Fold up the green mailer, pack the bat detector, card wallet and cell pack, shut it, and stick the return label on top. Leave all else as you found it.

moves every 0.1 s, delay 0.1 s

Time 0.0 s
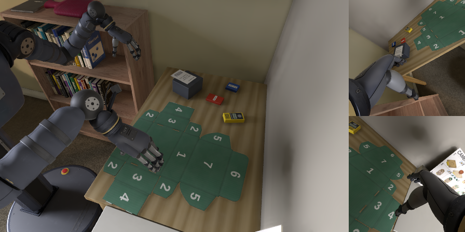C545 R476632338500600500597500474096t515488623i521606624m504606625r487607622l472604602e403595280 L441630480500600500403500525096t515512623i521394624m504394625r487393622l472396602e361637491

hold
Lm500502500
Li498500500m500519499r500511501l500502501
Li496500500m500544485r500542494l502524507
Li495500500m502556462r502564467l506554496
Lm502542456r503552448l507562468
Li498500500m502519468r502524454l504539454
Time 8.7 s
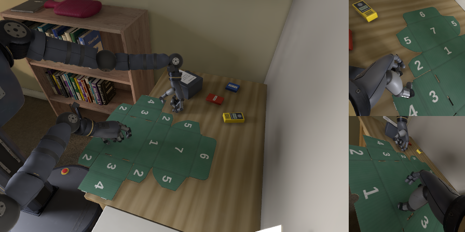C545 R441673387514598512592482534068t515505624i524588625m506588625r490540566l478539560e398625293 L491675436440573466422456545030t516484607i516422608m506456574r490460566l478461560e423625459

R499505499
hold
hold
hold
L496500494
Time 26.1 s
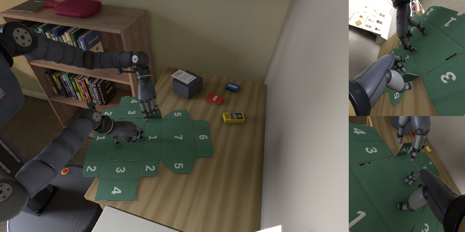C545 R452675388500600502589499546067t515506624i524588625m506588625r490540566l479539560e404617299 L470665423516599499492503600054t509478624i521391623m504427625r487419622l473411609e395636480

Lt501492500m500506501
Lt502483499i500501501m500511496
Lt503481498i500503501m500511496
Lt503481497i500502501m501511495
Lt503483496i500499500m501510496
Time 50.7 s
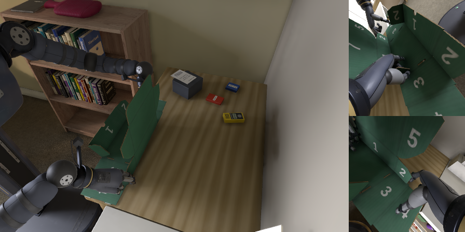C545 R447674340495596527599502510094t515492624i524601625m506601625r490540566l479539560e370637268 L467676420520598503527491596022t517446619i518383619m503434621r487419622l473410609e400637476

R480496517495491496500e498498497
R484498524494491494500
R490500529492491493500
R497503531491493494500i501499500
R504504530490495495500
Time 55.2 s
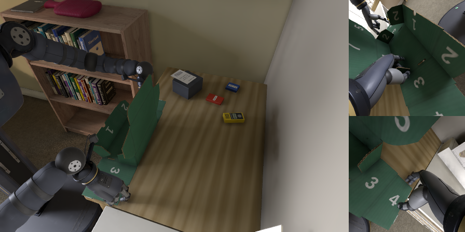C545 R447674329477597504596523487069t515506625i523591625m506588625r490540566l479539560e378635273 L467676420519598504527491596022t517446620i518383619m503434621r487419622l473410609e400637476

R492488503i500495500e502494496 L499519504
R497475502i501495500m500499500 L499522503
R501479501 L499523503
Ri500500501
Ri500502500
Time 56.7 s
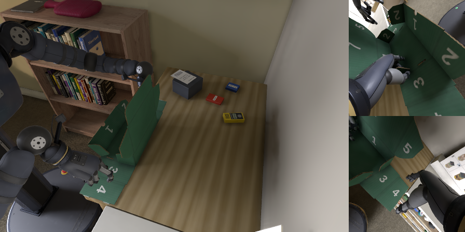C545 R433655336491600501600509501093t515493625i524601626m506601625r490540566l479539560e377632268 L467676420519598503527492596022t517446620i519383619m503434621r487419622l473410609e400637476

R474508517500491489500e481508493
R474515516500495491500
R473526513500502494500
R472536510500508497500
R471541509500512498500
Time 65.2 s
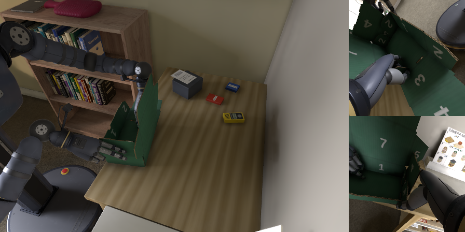C545 R438663363538590522588473461096t517502625i525626613m505629620r490540566l479539560e367654293 L467676420521598506526488596022t518444618i514379616m503434621r487419622l473410609e400637476

R497500499501505493500i499470507
R496500500501505493500t500498500i501482502m500489500
R496499500501505492500t500498500i501488500m500488500
R497499500502505492500i501496500m500488500
R497499500502505493500i500496500m500495500
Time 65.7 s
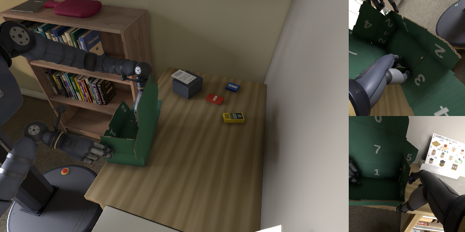C545 R435661362552583520579461453074t515496625i524583625m506587625r490540566l479539560e362657293 L467676420521598506526488596022t518444618i514379616m503434621r487419622l473410609e400637476

R497499499501505493500m500495500
R497499499501505493500t500509502i500495500r500500499l500500499
R500500499501504494500t501522502i499490499m500491499r500500497l500500497e497501501
R508501500t501533500i499485498m500487497l501500497
R515502500500501499500t501528498i499486498m500488497r500500497
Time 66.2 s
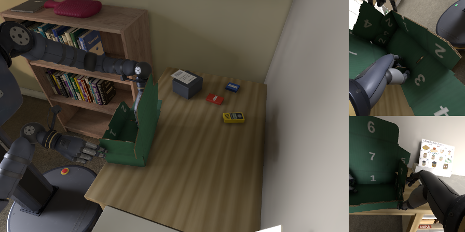C545 R432659362564575517569453445054t515508627i523577625m506577625r490540564l479539558e358659294 L467676420521598506526488596022t518444618i514379616m503434621r487419622l473410609e400637476

R518502501t501521496i500488498m500490498r500500497l501501497
R516502501t502522492i499480497m500481498
R511501501500500501500t501509496i500487499m500487500r500500497
R507502502t500498499i501492500m500495501r500500497l500500498
Rt499493501i501495499m500504502l500500498
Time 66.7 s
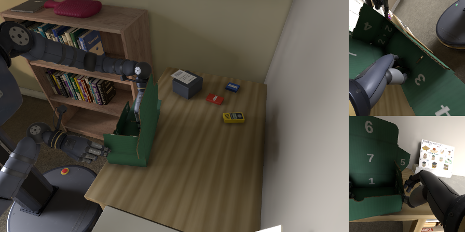C545 R437658361565574517568453444013t516531623i522563625m506556622r490540561l479540555e361658295 L467676420521597507526488596022t518444618i512379616m503435621r487419622l473410609e400636476

Rr500501498l500501498
R505504503i500497499m500504501l500501500
R506504503500498501500t500494501i501505501m500509502r500500502l500500502
R507505502500497501500t500490501i501516501m500517502r500499504l500499503
R507505501t500488501i501515501m500519501r500499507l500499506
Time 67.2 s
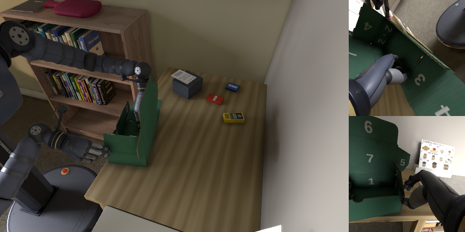C545 R438658361565574517568453444026t515522624i523563625m506565625r491541559l479540554e361658295 L467676420521597507526488596022t518444618i512379616m503435621r487419622l473410609e400636476

R508504500499498501500i500515500m500514500l500499505
R507503498499498501500t500495500i500513499r499501503
R506503498t500497500i500511499r499500502
Rt500499499i501508499
R505503500r500500501
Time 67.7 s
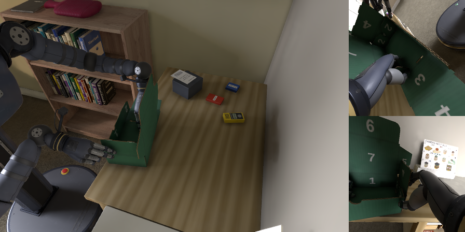C545 R439659361564575519570453447058t515510625i523585625m506582625r490540566l478539559e361657293 L467676420521597507526488596022t518444618i512379616m503435621r487419622l473410609e400637476

Ri500503500
Rt500506500i500496501m500498500r500500499
R505502501498498501500t500509500i500494500m500496499r500500497l501500498
R506500503493493501500i500493500
R508499505489489501500t500508500r500500497l501500497e513489487
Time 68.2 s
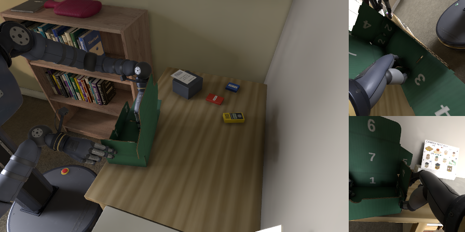C545 R440659361563575518572452450054t515513624i524585625m506579625r490540564l479539558e361657293 L467676420521597507526488596022t518444618i512379616m503435621r487419622l473410609e400637476

R509498505487487501500t501507500i500496500m500498500r500500497
R508498506487486502500t501505500l500500498
R507499507488486502500t500503500r500501498l500501498
R507500508489486503500t500502500m500500501l500501499
R507502509489486505500t500501500i502500501m500501501r500501500
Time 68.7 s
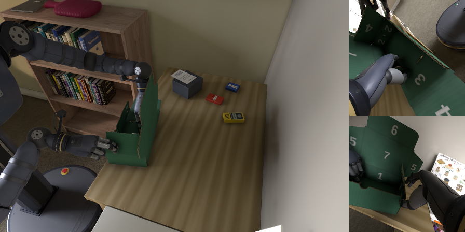C545 R441658363558580515581445480049t515515625i522582625m506577625r490540561l479540555e368651286 L467676420521597507526488596022t518444618i512379616m503435621r487419622l473410609e400636476

R507504509489485506500r500500501l500500501
R507506509490485508500t501501500m500501500r500500502l500499502e517483490
R507508509491486510500t501501500i501499500r500500502e519482492
R507509507491487511500r500500502l501499502
R506509505490488512500r500500502
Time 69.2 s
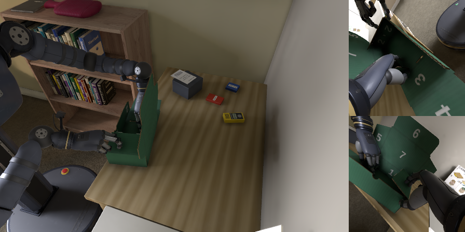C545 R442659366545589512588454511051t515514625i523583626m506578625r490540563l478539557e376643281 L467676420522597507526488596022t517444618i512379616m503435621r487419622l473410609e400636476

R505510504490489513500
R504510503491488512500l500500501
R501510500493485510500
R499511498495483509500r500500501
R498509496497482507500t500497500m501501501r500500502l500500501
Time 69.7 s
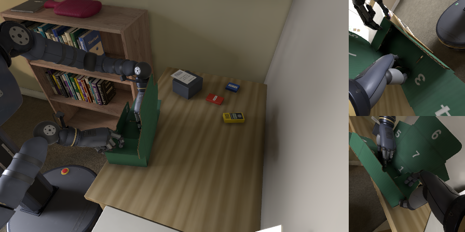C545 R442660366528596505588472538052t515515625i523582626m505581625r490540564l479539558e384633278 L467676420522597507526488596022t517444618i512379616m503435621r487419622l473410609e400636476

R498507495497482505500e501479480
R498506496498484504500l500500501
R501506498499491503500
Rm501496500
R503505500
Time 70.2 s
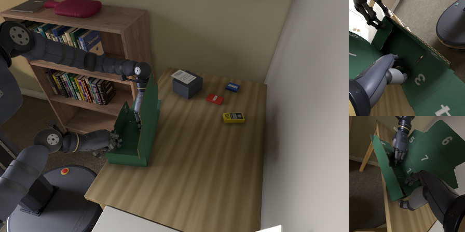C545 R440661365523597507577477560056t515512625i523582626m506585626r490540566l478539559e385625270 L467676420522597507526488596022t517444618i512379616m503435621r487419622l473410609e400636476

R504502501500500501500m500496500 L504503500500500501500
Rm500495500
Lt500497499m501507498
Lt500495498
Rm500497499 Li502502501
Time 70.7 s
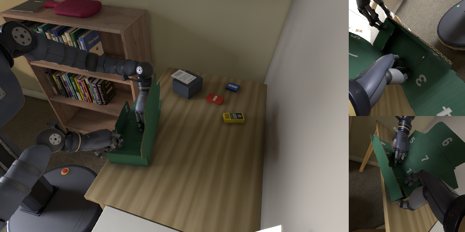C545 R441661365523597508577477560055t515512625i523582626m507582626r490540566l478539559e385625270 L468676419521598505526490596023t518447620i517382618m503437621r487419622l473410609e400637476

L500505502i503503502
R499504499499498501500m499497499 L499513504505500500500
R497504497499492501500 L496527508510500500500i503504502
R495504497499488502500 L494533509512500500500
R497505497498488503500 L495534507
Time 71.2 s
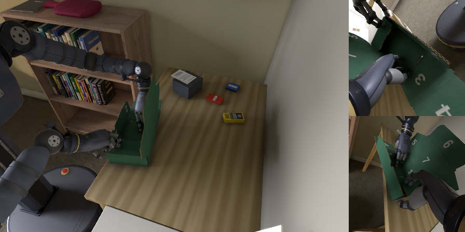C545 R439660364522597509572478566055t515512625i523582626m506582625r490540566l478539559e385623269 L468676420523597508526486596023t516444618i515377615m503434622r487419622l473410609e400636476

R501506497497486503500
R505506497497484502500m500496500 Lm501506498
R510505497497483502500 Lt502498500
R515505497497482502500
R520505499496482502500 Li504506504m501507499
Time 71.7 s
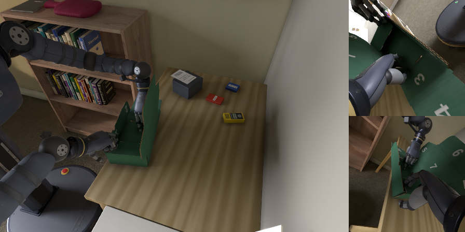C545 R439661363518598510550482585054t515512625i523582626m506580624r490540566l478539559e387613265 L467676421523597508525486596024t515444618i514376614m502433621r487419622l473410609e400636477

R522505501495483501500m500499501
R522506503495483500500
R522506504495483500500m500500501
R519505504497486500500e512496514
Rm500500501e506497507 Li503504502r501500500
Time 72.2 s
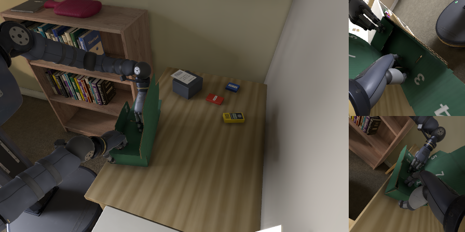C545 R447662364516598508523489597054t515512625i523582626m506580625r490540566l478539559e396604271 L467676420523597508526486596023t515443618i514376614m502433621r487419621l473410609e399636477

hold
Rm500501501 Lt502499500m501504500r502500501
Rm500501500 Li503504503
R506500502499498502500t500505500i500495500m500499500 L497530506
R509495506499496504500m500498499 L498525507
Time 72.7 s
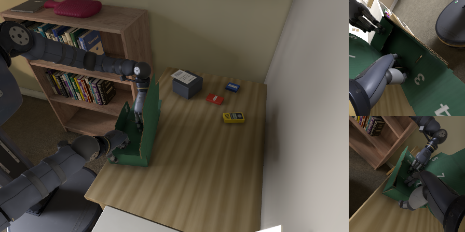C545 R449662364516598508517489598055t515512625i523582626m506581626r490540566l478539559e397603272 L467676420524597508526486596024t515443618i513375613m502433621r488419621l473410609e399636477

R510498506498496504500m500499500 L499523507t501499500
R506512503496498503500t500504500i500495500 Lr501499501
R503519500496499501500t500499500i500494500
R502518499496500501500
R503512498495500501500t500507499i500497499m500495499r500500499l501500499
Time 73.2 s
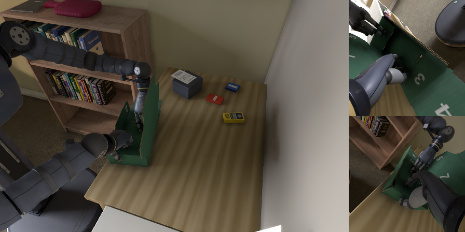C545 R451664365512599504513494599046t515517625i523576626m506580626r490540566l478539559e400604277 L468676421523597509526485595024t516443618i514375613m503433621r488419621l473410609e400636477

R503507498495500501500t500508499r500500498l501500498
R503504498496500501500t500508499i500498500m500495499r500500497
R502503498496500501500t500505499i500497500m500496499l500501498
R502503498496500501500t500504500i500496500
R503502498496500501500t500503500i500495500m500497500
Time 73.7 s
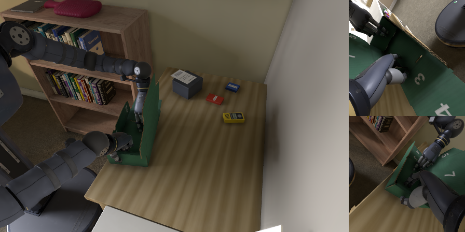C545 R451667363510599496513502599034t516525623i524574625m506574625r490540563l479539557e401603278 L468676421523597509526485595024t516443618i514375613m503433621r488419621l473410609e400636477

R503502498497500501500t500502500i500494499r500500499
Rt500502500m500497500
Rt500503500i499493499m500496500
hold
Rm500496499
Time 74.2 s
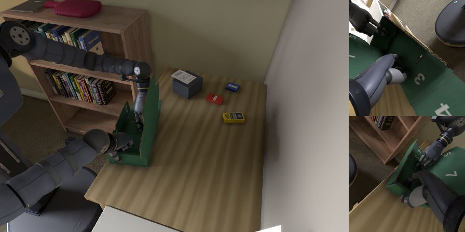C545 R451667363510599493513505599028t516529624i524572625m506572625r490540563l479540557e402601279 L468676421523597509526485595024t516443618i514375613m503433621r488419621l473410609e400636477

Rt500502499i500493499m500496499
Rt500503499
hold
R503502499
Rt500503499i499494499m500497499
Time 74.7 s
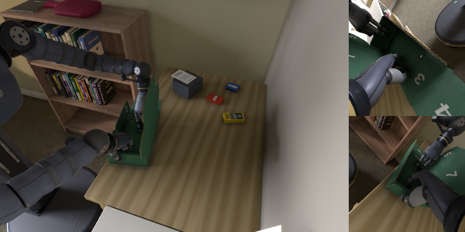C545 R451667363510599493513506599025t516530623i524570625m506569625r490540563l479540557e402601279 L468676421523597509526485595024t516443618i514375613m503433621r488419621l473410609e400636477

Rr500501499
Rt500503500l500500499
R503502499t500504500i499494499m500497500
Rt500505499m500497499
Rt500507498i499492498m500495499r500500499
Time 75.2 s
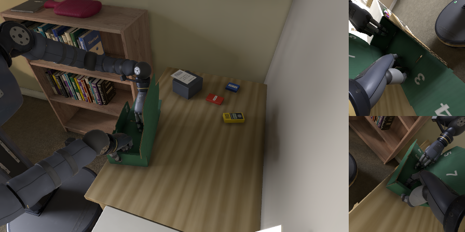C545 R451667362510599493513506599021t516532623i523568625m506568625r490541562l479540556e401601279 L468676421523597509526485595024t516443618i514375613m503433621r488419621l473410609e400636477

R503502500t501507498i499491498m500494498l500500499
R503502500t501508498
R503502500t501509498i499492498m499495499r499500499
R503502499t501510497i499491498m499494499l501500499
R502502499t501511496i499490497m499493498r500501499
R502502498503500500500t501512496i499489497m500492497r500501499l500501499
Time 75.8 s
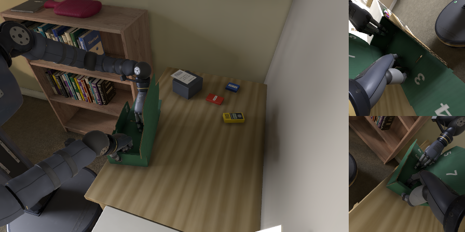C545 R451667362510599494513505599016t516535623i523566625m506566625r490541560l479540555e401602278 L468676421523597509526485595024t516443618i514375613m503433621r488419621l473410609e400636477

R502502497509500499500t501513496i499488497m500491497r500501498l500501499
R502502496513500499500t501514496i499487497e486514485
R502501496514500499500t502514495i499486496m500490496
R502501496513500498500t502514495m499489496l500500499
R502502497514500498500t502515494i498485495m499488495r500500499
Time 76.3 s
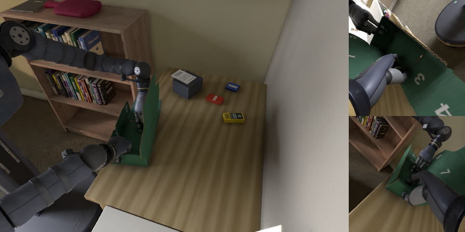C545 R450667361512599512513486598014t516537622i524566626m507566625r490542559l478541553e396607273 L468676421523597509526485595024t516443618i514375613m503433621r488419621l473410609e400636477

R502502497511500499500
Rt502517493i497483494m500486494r500501499l501500499
Ri497482494m500485494r500501499
Rt503517493l500501499
Rt503518493m499487494r500500499
